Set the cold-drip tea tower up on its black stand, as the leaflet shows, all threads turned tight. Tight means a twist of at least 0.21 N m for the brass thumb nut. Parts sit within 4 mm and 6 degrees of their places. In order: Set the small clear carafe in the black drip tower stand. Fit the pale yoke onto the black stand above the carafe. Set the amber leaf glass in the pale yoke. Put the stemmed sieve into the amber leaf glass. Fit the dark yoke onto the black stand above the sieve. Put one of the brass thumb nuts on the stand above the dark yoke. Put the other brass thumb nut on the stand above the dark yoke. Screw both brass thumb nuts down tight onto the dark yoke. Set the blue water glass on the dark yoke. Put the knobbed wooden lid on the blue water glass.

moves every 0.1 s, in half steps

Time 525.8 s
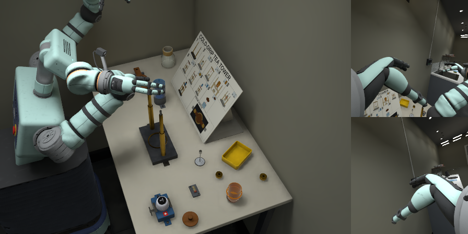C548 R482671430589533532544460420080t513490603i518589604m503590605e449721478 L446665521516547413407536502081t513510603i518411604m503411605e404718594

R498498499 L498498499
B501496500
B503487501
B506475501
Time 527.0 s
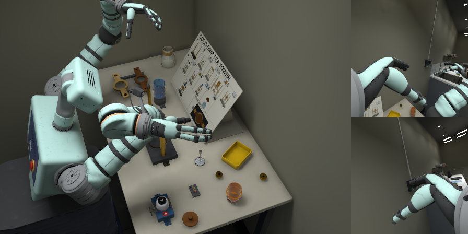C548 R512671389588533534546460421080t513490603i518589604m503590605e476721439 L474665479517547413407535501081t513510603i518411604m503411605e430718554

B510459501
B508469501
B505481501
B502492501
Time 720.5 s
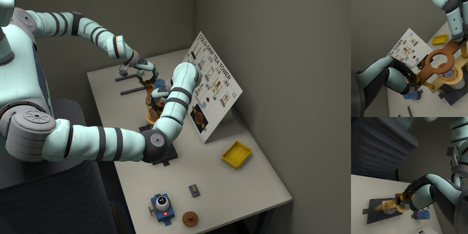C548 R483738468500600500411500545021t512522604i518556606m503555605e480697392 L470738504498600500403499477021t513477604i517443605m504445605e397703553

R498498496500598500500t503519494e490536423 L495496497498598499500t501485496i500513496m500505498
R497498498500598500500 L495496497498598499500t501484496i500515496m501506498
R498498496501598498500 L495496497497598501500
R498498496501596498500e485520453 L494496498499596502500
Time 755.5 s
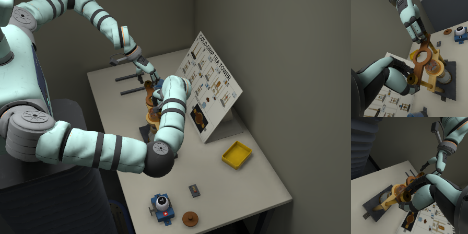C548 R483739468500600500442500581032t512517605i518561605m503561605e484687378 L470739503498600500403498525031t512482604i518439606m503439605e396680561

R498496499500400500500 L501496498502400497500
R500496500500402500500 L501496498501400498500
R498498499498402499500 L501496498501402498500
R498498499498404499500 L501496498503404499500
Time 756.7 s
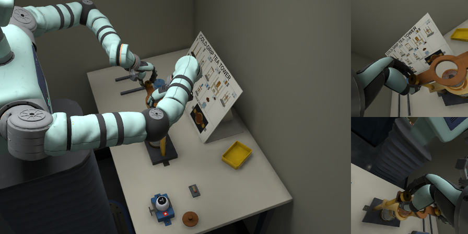C548 R484739468500600501400500500027t513519605i518559606m503560605e481685404 L470738503499600500423500436027t512480605i518442606m503440605e411691551

R497496498500502500500t500506500 L498498499500502500500t500495500i500506500m500505500
R497496498500504500500t500505500i500499500m500495500 L497496498500504500500t500501500i500501500m500506500
R499498497500506500500t500500499m500495500 L498496496500506500500t500501500m500506500
R499498497500510500500t500501499i499498499m501500500 L499498497500510500500t500499500i500504499m500501500
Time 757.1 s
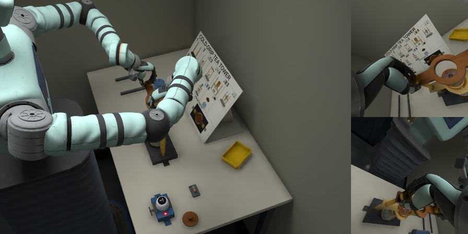C548 R483739468499600500400499504023t512522605i518559606m503556606e481685404 L470738504499600500421500439024t512480605i518442606m503445606e411691551

R497496498500520500500t501508498i499492498m501498499 L497498498500520500500t501492498i500508498m500502498
R497496498500536500500t501515496i499488497m501496498 L498496496500536500500t501484496i499512497m500504498
R498498496500556500500t502521494i499485496m500493497 L498496496500556500500t502480494i499516495m500506497
R498498496500580500500 L495498497498580499500e449472536
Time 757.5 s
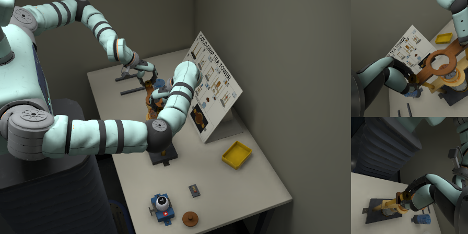C548 R483739468500600500407500537020t511523604i518557605m504555605e483687396 L470739504499600501405499469020t512477604i518444606m503446605e405690555

R498498496500594500500 L495498497497594501500
R498498496501598498500t504519494 L495496497499598502500
R497498498501596498500m500495498 L495496497499598502500i499516495m501506498
R497496498502596501500 L494498498497596501500
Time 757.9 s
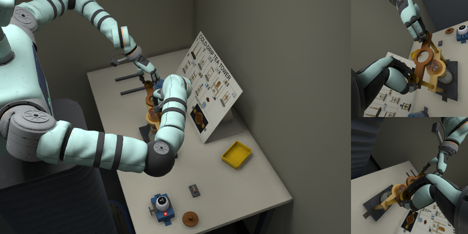C548 R483739468501600499448501585020t512523604i518557606m503555605e484688379 L470739504498600501405498532020t512477604i518443606m503445605e396681561

R497496498502596501500 L494498498497594501500
R497498498502594501500 L496496500497594501500
R496498500500594500500 L494496501497596501500
R496496500500596500500 L494496501497596501500
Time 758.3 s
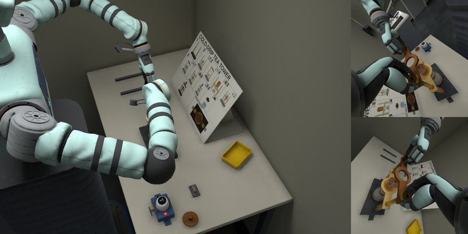C548 R483739468499600499526501597020t512523604i518557606m503555605e485686372 L470739504500600501457499590020t512476604i518443606m503444605e400677561

R497496501501596498500 L494498501499596502500
R496496502501596498500 L493496500499598502500
R496496502500598500500 L493496500499598502500
R498496503498598499500 L494496501499596502500
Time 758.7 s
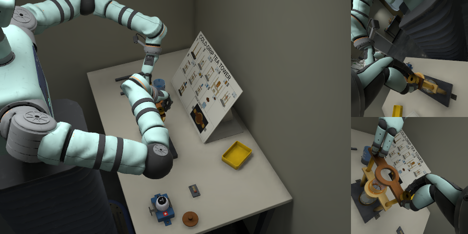C548 R483739468498600501583501555020t512523604i518557606m503555605e483692380 L470739504500600500528500596020t511477604i517444606m503445605e412682554

R498496503497580498500 L494496501502580501500
R498496503498544496500 L494496501502544501500
L494496501502514501500
hold
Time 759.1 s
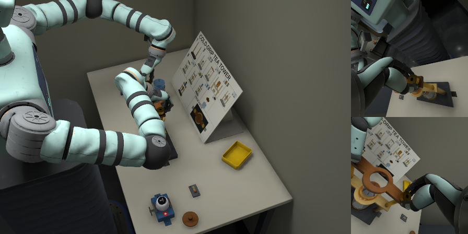C548 R483739468500600501596500529020t511523604i518556606m503555605e481694389 L470739503500600500554500584020t511477604i517444606m503445605e419682548

hold
L497498501500500500500
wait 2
Rt506520494
L497498501500500500500
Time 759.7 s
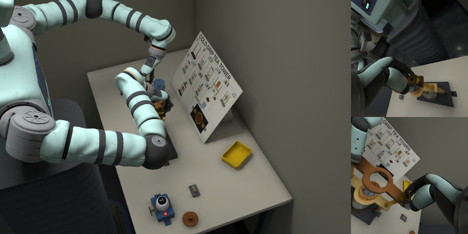C548 R483739468500600501596499529020t511523604i518556606m503555605e481694389 L471739503500600500554500584020t512478604i518444606m504445605e419682548

hold
Lt504481494m500505499
hold
Rt505516496i500490497m500496499 Lt503485496i500513496m500504499
R499496502499496502500t502506499i500496499m500499500 L496496502500496500500t501494499i500505499m500502499
R499496502499490502500t500499500i500501500m500501500 L493496503502490501500t500501500i500499500m500500499
R497496501498474499500t500499500 L493496503502474501500t500501500m500499500
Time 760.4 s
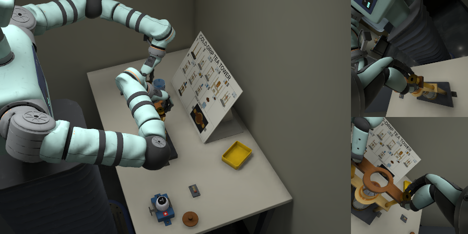C548 R483739468499600501595500533022t511521605i518557606m503555605e482694388 L470739503499600500551500586022t511479605i518443606m503445605e419682548

R497496501498454499500t500499500i500502500m500502500 L493496503500454500500t501501500i500498500m500498500
R496498500498430499500t500499500i500503500m500503500 L494498501500430500500t501502500i500498500m500498500
R497498498498410499500t500497500i500504500m500505500 L497498501500412500500t501504500i500496500m501496500
R499498494500402500500t500496500 L498496499501404498500t500503500m501497499
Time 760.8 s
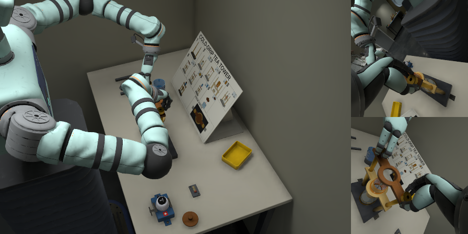C548 R482739469500600500568500573027t511519605i518560606m503559605e483692378 L470739504499600501505500600028t512481605i518440606m503441606e409682555

R500498496500402500500t500497500m500502500 L499496497501400498500
R502498497500402500500t501499500 L499498497500400500500e450470530
R502496497501400503500t501501500 L499498497498402499500i500499500
R504496498501402503500 L498496496501404498500
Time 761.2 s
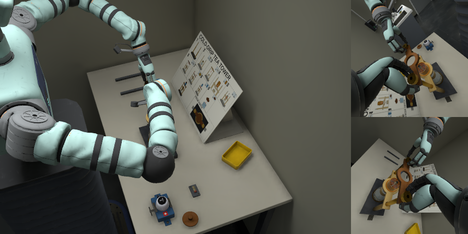C548 R483739468500600499500501600032t511517605i518561606m503561605e485684373 L470739504499600501436498577032t512483605i518438606m504439605e398677561

R503496499502402501500t501501500 L496496495500402500500t501500500i500500499
R498496499502402501500 L498496496499402497500i500501499
R498496499500402500500 L501496498500400496500
R498496499500402500500 L501496498501400498500
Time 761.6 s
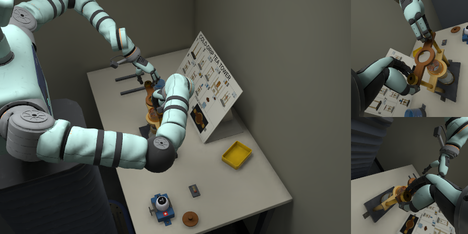C548 R483739468500600500433500574031t512517605i518561606m503561605e485686382 L470739503499600500401499514032t512483605i518439605m504439605e398681561

R498496499500400500500 L501496498501400498500
R498496499500402500500 L501498498503402499500
R498498499500406500500 L501496498503406499500
R498498499499438497500 L499496497503438499500
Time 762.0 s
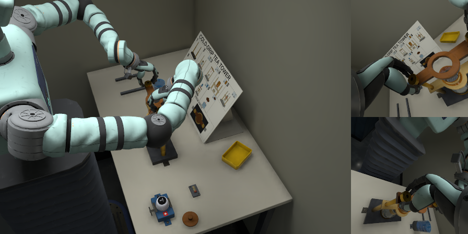C548 R483739468499600501402499519031t512517605i518561606m503561605e482685401 L470739503499600499413499451032t512483605i518439605m504439605e409688553

R499496497
R498496496498496499500
L498496496502500501500
hold
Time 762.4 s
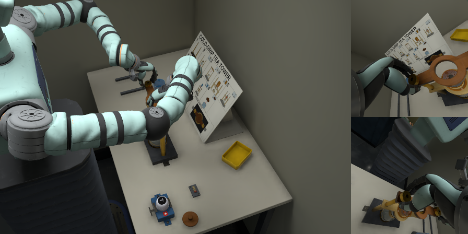C548 R483739468499600500400499500031t512517605i518561606m503561605e481684405 L470738503500600500423500436032t513483605i518439605m504439605e412689551

L498498499
hold
hold
L497498498
L497498498
